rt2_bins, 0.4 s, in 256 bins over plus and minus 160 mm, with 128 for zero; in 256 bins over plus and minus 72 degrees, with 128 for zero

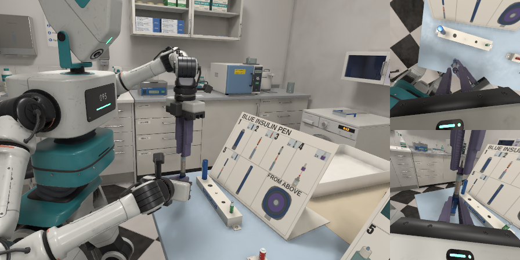R 420 -47 91, 16 93 -32, 98 -17 0, 19. L 421 -39 191, 0 -1 -100, 76 -65 0, 22. Base. Camera 521 -762 489, -9 95 -30, 99 10 4

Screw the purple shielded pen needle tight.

0 128 128 128 128 128 128 255 128 128 128 128 128 163 241 128 128 128
